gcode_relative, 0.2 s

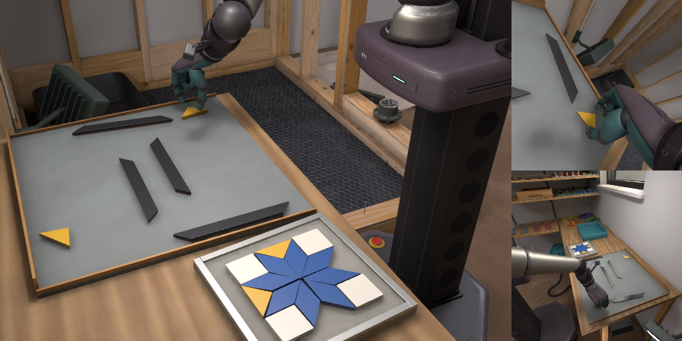R 450 -265 43, 0 0 -100, 51 -86 0, 24, tips 15 20 124, 15 74 126, 6 43 74, -10 41 66, -21 39 59. Base. Camera 794 858 650, -34 -75 -57, -91 41 0

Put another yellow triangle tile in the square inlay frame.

G91 G1 X0.5 Y0.4 Z-8.9 A0.0 B0.0 C0.0 S23.1
